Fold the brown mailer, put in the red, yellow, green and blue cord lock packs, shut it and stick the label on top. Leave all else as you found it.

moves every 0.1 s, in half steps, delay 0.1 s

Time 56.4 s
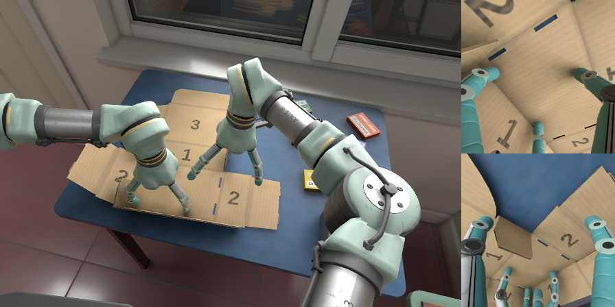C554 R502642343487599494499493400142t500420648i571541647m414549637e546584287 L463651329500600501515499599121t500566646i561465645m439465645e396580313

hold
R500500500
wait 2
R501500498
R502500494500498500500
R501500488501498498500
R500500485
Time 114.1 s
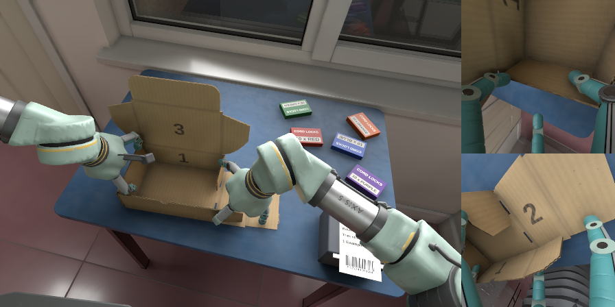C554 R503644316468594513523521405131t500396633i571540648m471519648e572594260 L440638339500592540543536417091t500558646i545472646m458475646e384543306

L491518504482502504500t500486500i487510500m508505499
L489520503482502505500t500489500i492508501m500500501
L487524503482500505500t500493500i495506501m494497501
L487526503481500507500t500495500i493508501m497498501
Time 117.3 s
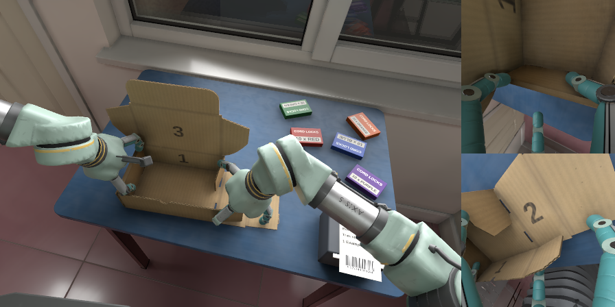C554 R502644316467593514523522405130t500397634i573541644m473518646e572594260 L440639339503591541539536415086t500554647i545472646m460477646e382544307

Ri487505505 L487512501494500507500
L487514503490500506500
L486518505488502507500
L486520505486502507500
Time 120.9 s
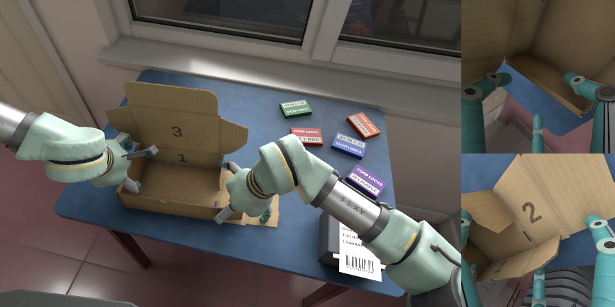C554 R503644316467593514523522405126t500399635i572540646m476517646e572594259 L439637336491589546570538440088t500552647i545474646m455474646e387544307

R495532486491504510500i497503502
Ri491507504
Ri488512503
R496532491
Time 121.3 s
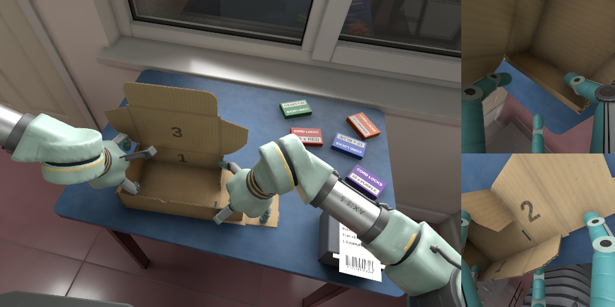C554 R503644316467594513522521405126t500398635i574537647m476516646e572594259 L439636335491588546570538440088t500552647i545474646m455474646e387544307

Ri489512500
hold
hold
hold
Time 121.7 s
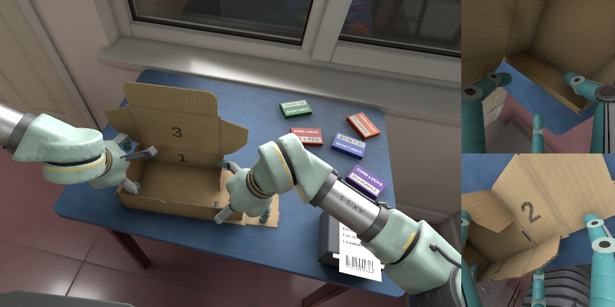C554 R503644316468594513523521405126t500398635i572538647m475516646e572594259 L439636335491589546570538440088t500552647i545474646m455474646e387544307

hold
L502500494499482498500
L503504488496464493500
L509518484482440481500
L512532480471426469500
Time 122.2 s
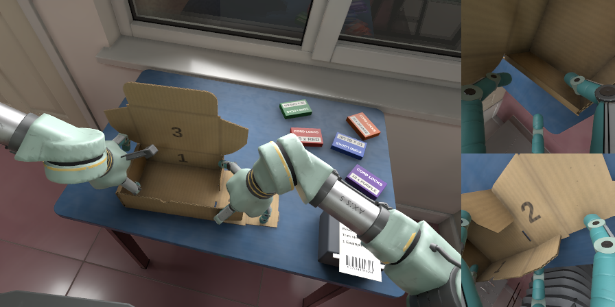C554 R503644316468594513523521405126t500398635i572539647m475516646e572594259 L439636335489589544575537445088t500552647i545474646m455474646e388544307

L511546482459424460500
L511552484456434455500
L507554489464454463500
L504548493476474475500
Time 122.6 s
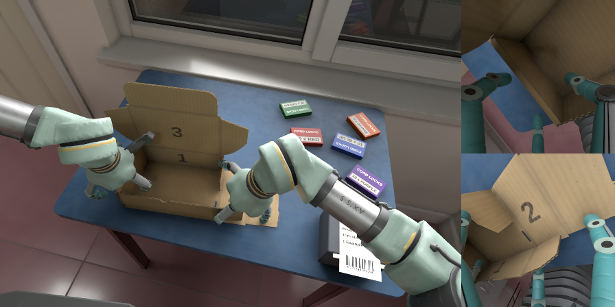C554 R503644316468594513523521405126t500398635i572539647m475516646e572594259 L441643331493597523596513474088t500552647i545474646m455474646e383555310

L503534497489488487500
hold
hold
hold
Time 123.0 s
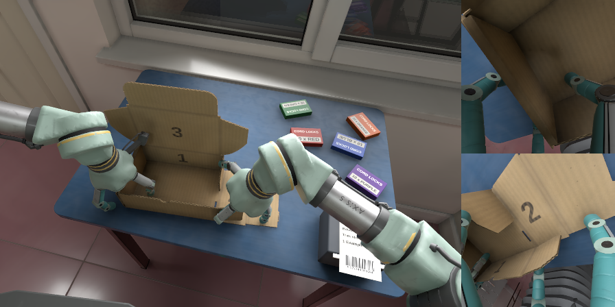C554 R503644316468594513523521405126t500398635i572539647m475516646e572594259 L442649330502599513599500485088t500552647i545474646m455474646e377564312

hold
L500500500t500492500i493505500m507504500
L499500502498500501500t500488495i489506495m510506495
Lt500488494i489506494m510506494
L500500500t500490490i489506488m511506488
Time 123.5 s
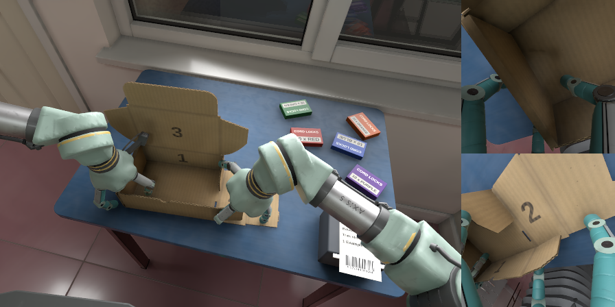C554 R503644316468594513523521405126t500398635i572539647m475516646e572594259 L442650330502599512599500485069t500543644i537479644m463478644e377564312

Lt500488490i490506490m511506490
L501502498500502500500t500489492i490506493m510506493
Li491506497m509506497
Li490506499m510506499
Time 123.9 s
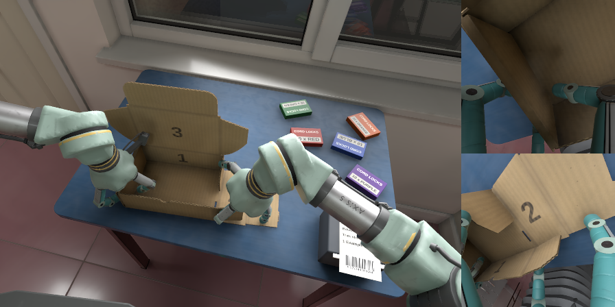C554 R503644316468594513523521405126t500398635i572539647m475516646e572594259 L442650330502599512599500485041t500529633i525486633m475486633e378564312

L500500500t500498500i489506500m511506500
L500500500t500495500i490506500m511506500
Lt500493500i495503500m505503500
L500500500t500488500i495503499m499500499
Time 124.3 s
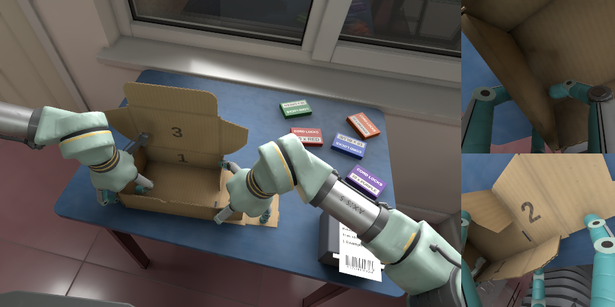C554 R503644316468594513523521405126t500398635i572539647m475516646e572594259 L442650330502599512599500485019t500523633i513492633m487492634e377564312

Lt500489500i496503499m498499499
Lt500498500i499501499m502502499
L501500498t500500496i492505493m510506494
L501502498t500493491i483511484m519512485
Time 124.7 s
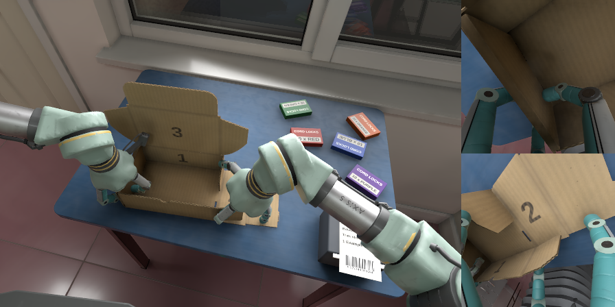C554 R503644316468594513523521405126t500398635i572539647m475516646e572594259 L442650330502599512599500485014t500516633i511492633m487492633e377564312

Lt500485487i477514477m523514478
Li482513481
Lt500483489i481514481m520514480
hold
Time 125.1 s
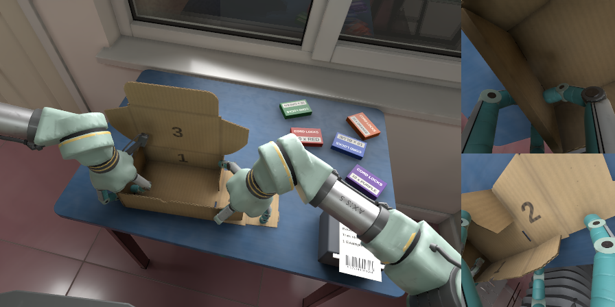C554 R503644316468594513523521405126t500398635i572539647m475516646e572594259 L441651330502599512599500485006t500515630i505494629m494494630e377565312

Lt500484489i481514481m520514480
Lt500486490i483513483m519513482
Lt500492495i490507492m510507492
L504496499t500500499i499500500m500500499
Lt500501500i501499500m499499500
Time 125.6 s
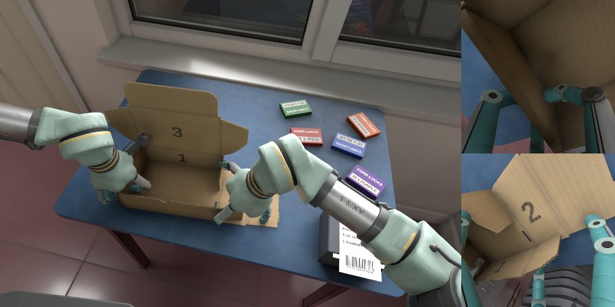C554 R503644316468594513523521405126t500398635i572539647m475516646e572594259 L441651330502599512599500485005t500516631i505494630m494494631e377565312

Lt500503500i503499500m497499500
Lt500504500i504499499m497499499
Lt500508500i511496500m490496500
Lt500514502i521491501m480491501
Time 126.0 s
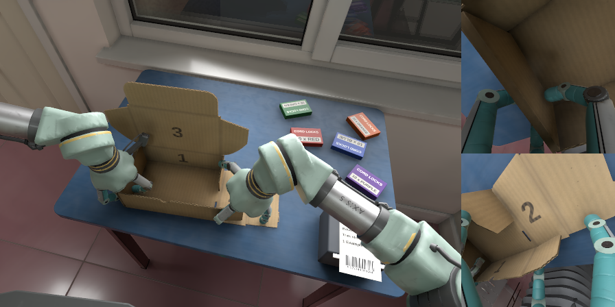C554 R503644316468594513523521405126t500398635i572539647m475516646e572594259 L442651330502599512599500485013t500519631i508492630m491492631e377565312

Lt500515508i530486510m472487510
Lt500523514i527486515m474486515
Lt500522512i519490512m481489512
Lt500514507i510494507m489494507
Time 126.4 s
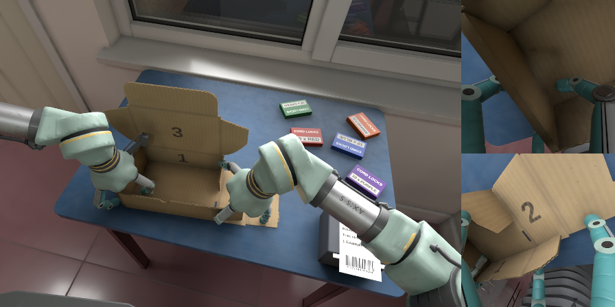C554 R503644316468594513523521405126t500398635i572539647m475516646e572594259 L442651330502599512599500485071t500542643i539477643m462478643e377565312

Lm496498502
Lt500501500m498499501
Lt500502499m497499500
Lt500502500
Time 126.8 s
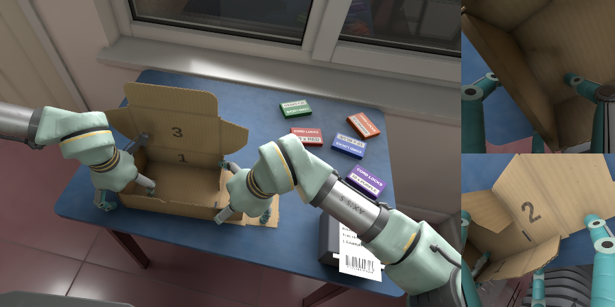C554 R503644316468594513523521405126t500398635i572539647m475516646e572594259 L442650330502599512599500485087t500552646i545474647m456475646e378564312

Lt500501500m497498500
hold
L500496500m497498501
L498492499497500503500
L498486499492498508500
L499482498486498513500
L499480498483498516500m501501500
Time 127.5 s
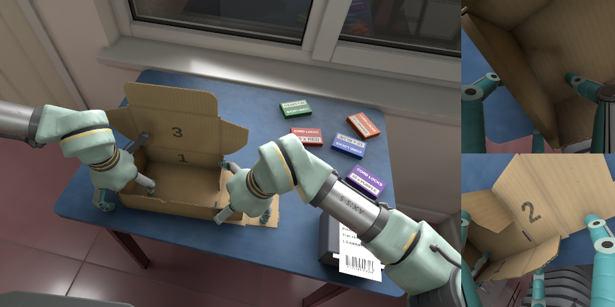C554 R503644316468594513523521405126t500398635i572539647m475516646e572594259 L442650330500599510599501485090t500552646i545474647m453473647e378564312

L499490496485500517500m502501499
L499512496491500516500
R495526488492504512500 L501530496496500514500
R497518489495504509500 L501538498
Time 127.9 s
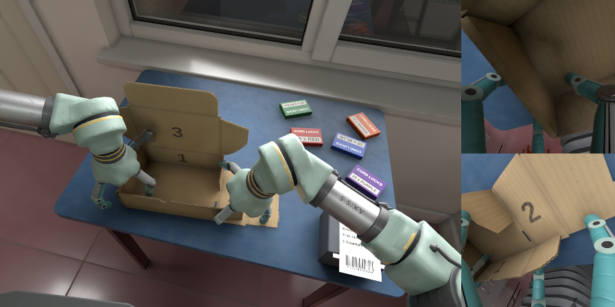C554 R503644316468594513523521405126t500398635i572539647m475516646e572594259 L441648329491600502598509485089t500552646i545474647m455474647e384562312

R497506489496504507500 L500532500
R497496489499502504500i500502500 Lt500502501
R495476488499502504500i503499499 Lt500504502
R493452486i507494498 Lt500505502
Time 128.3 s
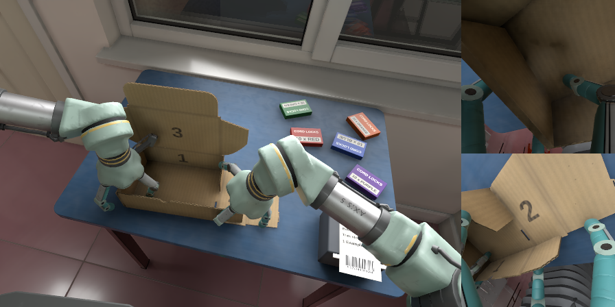C554 R503644315468594513523521405125t500399635i567544647m475514646e572594259 L442650329491600502598509485086t500549645i545474647m455474646e385564312

R496432493502508515500i503498499 Lt500506503
R498424506504514532500i500500499 Lt500507503
R501442513506516533500i498501500 Lt500508503
Lt500509502
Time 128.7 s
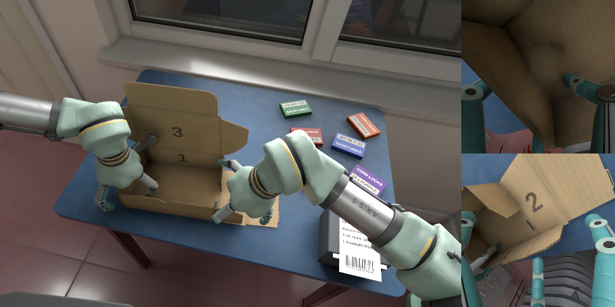C554 R502636313462591515519524405123t500403638i572540646m476514646e574592256 L442650329492600501598508484086t500549646i545474647m455474646e384564312

hold
Lt500510502
hold
L498500499500500500500t500511502
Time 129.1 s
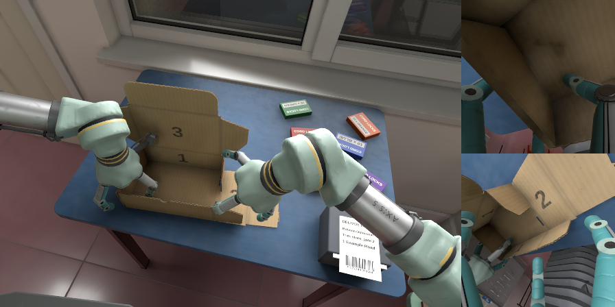C554 R502631315454587519511527404122t500403638i571540646m476514646e576592253 L442650329493600501598507484087t500549646i545474647m455474646e384564312

L500500500t500511501
Lt500511501
hold
Lt500504500
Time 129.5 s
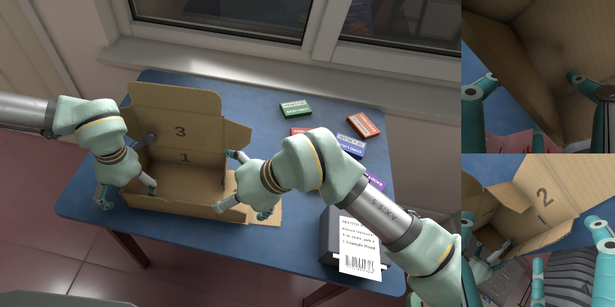C554 R502632316454587518511526404122t500403638i571540646m476514646e576592253 L442650330495600501599505484091t500557648i545474647m455474646e382564312

Lt500502499
Lt500500499
L497502497t500498499
R498492501501500502500 L495512496502498507500t500497499
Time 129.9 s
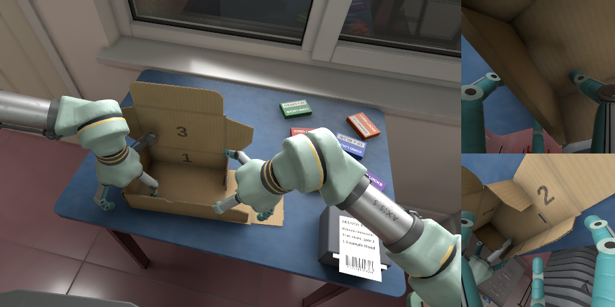C554 R502632315454587519511527404122t500403638i571540646m476514646e576592253 L442650329493600501598507484093t500559647i545474647m455474646e383564312

R499486504502502507500 L491522494503498513500t500496500
R500480508502506515500 L489524493503498513500t500495500
R503478511503508519500 Lt500494501
R503484511503508519500 Lt500493501
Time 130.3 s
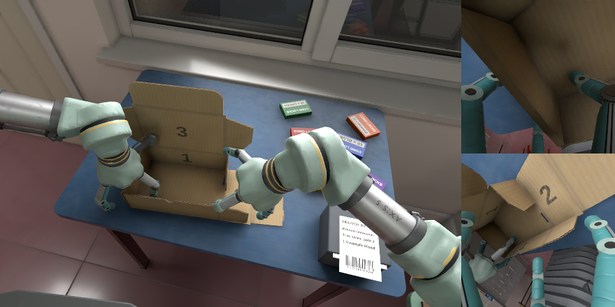C554 R502630316452585520510528404122t500403638i571540646m476514646e576592252 L442650329491600503598509485093t500558646i545474647m455474646e385563312

Lt500491501
Lt500490501
Lt500489501
Lt500488502
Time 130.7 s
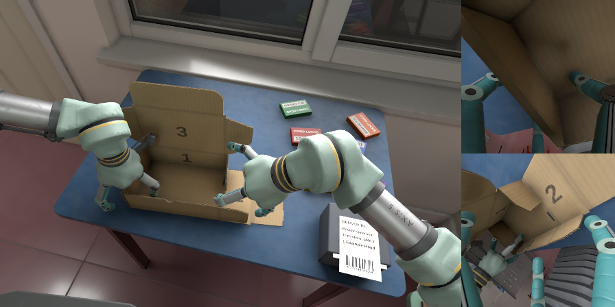C554 R503628317446581523504530405122t500403638i571540646m476514646e577594250 L442650329493600502599508485092t500558646i545474647m455474646e384564312

Lt500487502
Lt500486502
L487524494t500486501
R494496498 Lt500485501
hold
Lt500484500
Lt500484500
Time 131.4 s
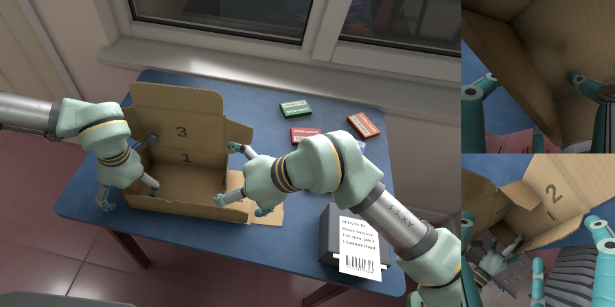C554 R503628317445581523504530405122t500403638i571540646m476514646e577594250 L443650329493600502599507485091t500556647i545474647m455474646e384564312

Lt500483500
Lt500483500
Lt500483500
Lt500483500
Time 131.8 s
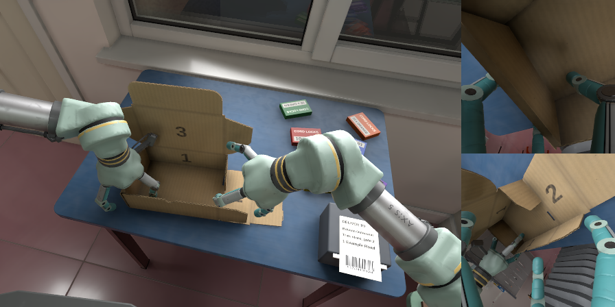C554 R502628317445581523504530405122t500403638i571540646m476514646e577594250 L443650329493600502599507485090t500554647i545474647m455474646e384564312

R502502494t500529509i492496501m493504492
R511508482t500533509i488494501m497502487 Lt500484500
R518514472t500529506i489494500
R520516466t500516501i491495499m498501495
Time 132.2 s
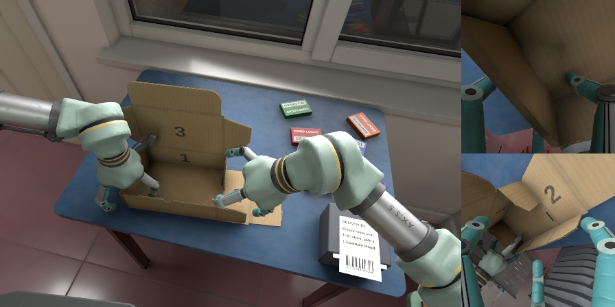C554 R503628316445581523504530405103t500425645i564537647m473515639e578594249 L443650329493600502599507485089t500552647i545474647m455474646e384564312

R518514465498498499500t500510500i491495499m500500498
R513512466t500510500i490494500
R511512468t500511500i489494500
R505514466t500512500i489494500
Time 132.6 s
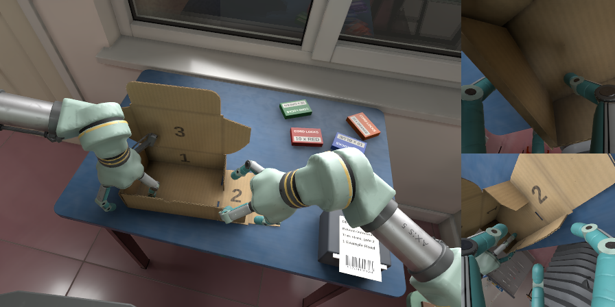C554 R507631310445581522505529405080t500445646i551529646m473515633e581593242 L443650329493600502599507485088t500551647i545474647m455474646e384564312

R492516475t500512497i489494500 Lt500487500
R471522492t500512493i489494496
R458526516t500512489i490494492
R463532538501500502500t500510489i489493487
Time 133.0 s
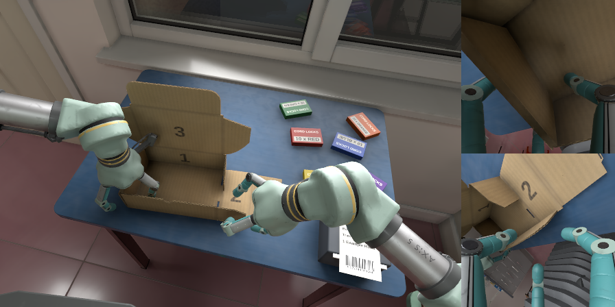C554 R506634307445581522505529404062t500459643i539523646m473515633e581594240 L443650329493600502599507485088t500551647i545474647m455474646e384564312

R477530554505500505500t500509496i493496499m506497497 Lt500488500
R491524564506502508500t500496504i500500499m500501500
R489514570510502509500t500498501i498499496m499501501
R478504573512502509500t500499496i499499494
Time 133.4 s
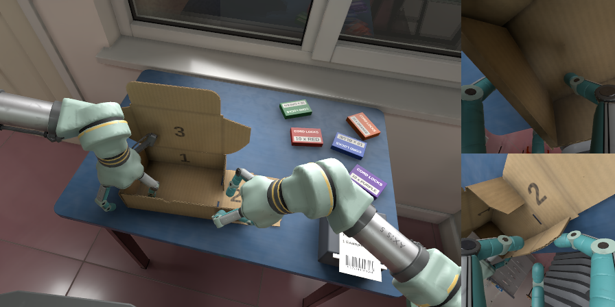C554 R502639315443579523504531405048t500466638i529518638m475515632e577600247 L443650329493600502599507485088t500551647i545474647m455474646e384564312

R458498571512502508500t500504494i498497495 Lt500489500
R436494559509502505500t500504498i497497500m505496497
R419494540505494504500i497497501m506496497
R407494514496476505500t500502500i496497500m506496498
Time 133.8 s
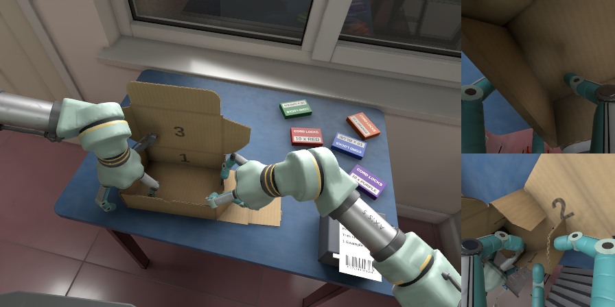C554 R497639325440575528502536407046t500469633i528517633m474515632e573603253 L443650329493600502599507485088t500551647i545474647m455474646e384564312

R408496487492458506500 Lt500490500
R419496463493442504500t500499499i501500498m494503502
R436496452496440501500t500498500 Lt500491500
R457496451498448499500i502501498
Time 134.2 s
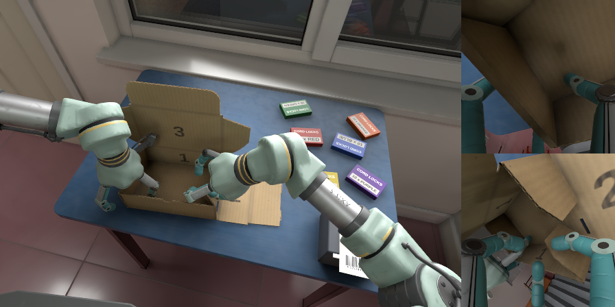C554 R483639325434574515517534408039t500471633i526515634m479512631e566605263 L443650329493600502599507485088t500551646i545474647m455474646e384564312

R473498462499462498500i501501499m498502501
Lt500491501
R497496495501494498500
R508490517499506496500i499501500 Lt500492501
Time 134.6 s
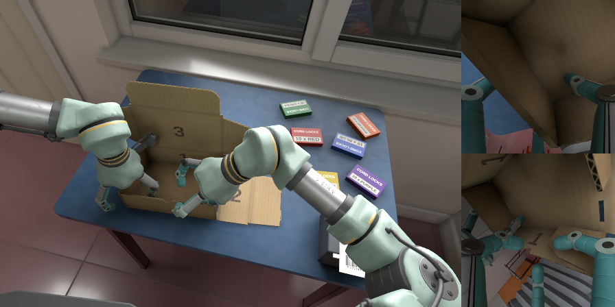C554 R477639318433575498540533415046t500469633i528515632m473516633e563603268 L443650329493600502599507485088t500551646i545474647m455474646e384564312

R525476532501518488500
R545460541503532480500
R568452541504536470500i499500501
R594452536503534466500 Lt500492501
